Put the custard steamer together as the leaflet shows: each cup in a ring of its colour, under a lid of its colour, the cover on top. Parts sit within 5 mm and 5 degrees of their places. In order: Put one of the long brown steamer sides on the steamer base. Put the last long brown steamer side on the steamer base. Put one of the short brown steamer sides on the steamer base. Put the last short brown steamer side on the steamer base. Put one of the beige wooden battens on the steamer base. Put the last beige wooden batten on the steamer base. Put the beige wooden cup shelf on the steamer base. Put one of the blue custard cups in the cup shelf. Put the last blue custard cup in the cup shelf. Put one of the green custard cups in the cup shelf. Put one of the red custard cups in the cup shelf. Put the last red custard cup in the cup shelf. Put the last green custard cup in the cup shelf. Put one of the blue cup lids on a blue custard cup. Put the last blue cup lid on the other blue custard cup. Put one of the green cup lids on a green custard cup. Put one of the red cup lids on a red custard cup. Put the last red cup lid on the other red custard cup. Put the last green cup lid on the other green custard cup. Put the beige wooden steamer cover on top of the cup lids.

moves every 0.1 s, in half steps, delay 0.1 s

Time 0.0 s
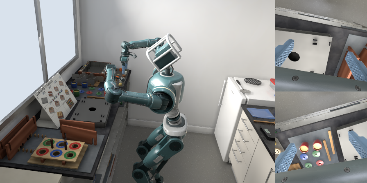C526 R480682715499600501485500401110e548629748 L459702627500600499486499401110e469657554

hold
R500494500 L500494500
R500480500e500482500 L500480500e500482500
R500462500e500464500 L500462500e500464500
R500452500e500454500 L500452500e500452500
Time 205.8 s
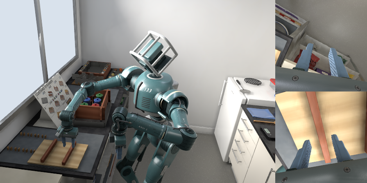C526 R404740535500600500401500513044e423677607 L484692465501600500520499402035e555656457

hold
hold
R500514500
R499530501497500500500
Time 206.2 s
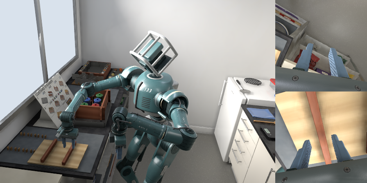C526 R404741535500600500401500513044e423677607 L484692465501600500520500402035e555657457

R500546503
R500550503
R501544499
R501532499
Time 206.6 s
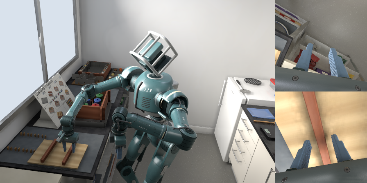C526 R404750536500600499401500513044e424681607 L484692465501600500520500402035e555657457

R500516500
R499508501500500500460
R499502499500500500460
R500502500500500500460
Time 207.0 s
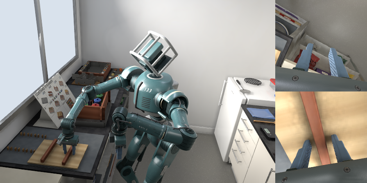C526 R404754536500600499401500513039e425683607 L484692465501600500520500402035e555657457

R500500500500500500466
hold
R500500500
hold
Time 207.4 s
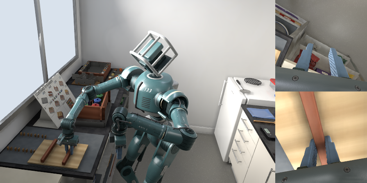C526 R404754536500600499401500513017e425684606 L484692465501600500520500402035e555657457

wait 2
R500480500
R501456501
R500422506500502500500
R501402513501506501500
R503392525500510503500
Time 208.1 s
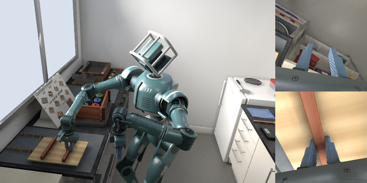C526 R405746536501600499401501513017e423680608 L484692465501600500520500402035e555657457

R506396540500516503500
R507404561500524500500
R511412579500532500500
R514428599500538500500
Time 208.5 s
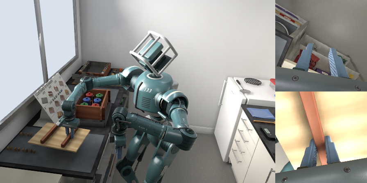C526 R406725544500600499403500524017e419670618 L484692465501600500520500402035e555657457

R515442612500544500500
R517460622503548500500
R519472625503550500500
R519480627503550500500
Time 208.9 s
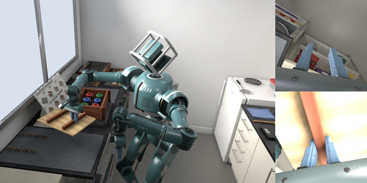C526 R409712569499600499417500556017e419665647 L484692465501600500520500402035e555657457

R519482627500550500500
R518484629500550500500
R519484630501550499500
R519482630503552500500
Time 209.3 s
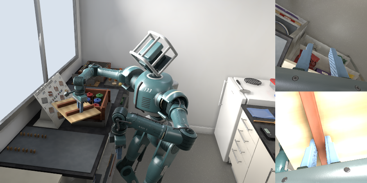C526 R412709592499600498439501579017e426664666 L484692465501600500520500402035e555657457

R521482629503552500500
R518482629503552500500
R519484627501550499500
R517486619503546500500
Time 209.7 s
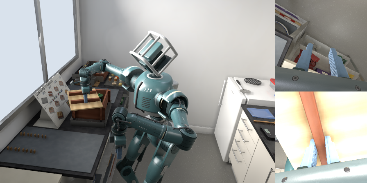C526 R416705619499600499472501596017e443662689 L484692465501600500520500402035e555657457

R515490603503540500500e590494557
R511506576503530500500e569500538
R507526552501522499500e549502524
R504538527
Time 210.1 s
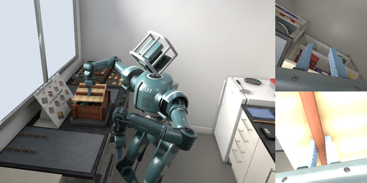C526 R419704640498600499501501600017e462660701 L484692465501600500520500402035e555657457

R501536510
R500522500
hold
hold
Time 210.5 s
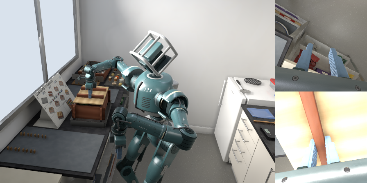C526 R419711644499600499505501600017e466660703 L484692465501600500520500402035e555656457

hold
R500508500504502501500
R501518501
R501522501
R501518501
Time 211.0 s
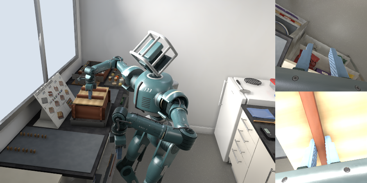C526 R419713644498600501506499600017e466660703 L484692465501600500520500402035e555656457

hold
R500502500
hold
hold
R500500500501500501519
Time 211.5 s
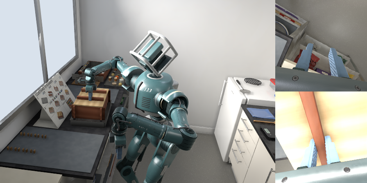C526 R419716644498600500506500600017e466660703 L484692465501600500520500402035e555656457

R500496500
R500482500
R500462500
R500436500
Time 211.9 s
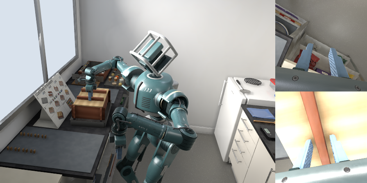C526 R420713644498600501506499600036e466660703 L484692465501600500520500402035e555656457

R500420500500500500533
R500412500
R500416500501500499500
R500434500
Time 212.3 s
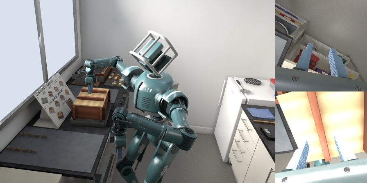C526 R420697644498600501506500600059e464660702 L484692465501600500520500402035e555656457

R500456500500500497500
R500476500
hold
hold
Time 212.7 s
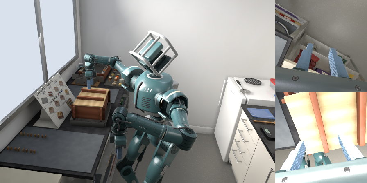C526 R420688644499600501506500600069e461660701 L484692465501600500520500402035e555656457

hold
hold
hold
R499502501
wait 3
